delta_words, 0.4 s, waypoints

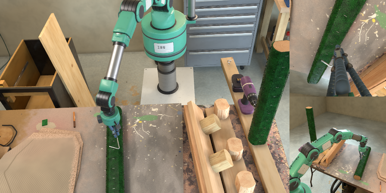R -310 1365 1020, 0 100 0, 27 0 96, 7. Camera 1500, -8 72 69, 99 10 0

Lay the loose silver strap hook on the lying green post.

R left 14 down 37 near 5 cw 10 close 7
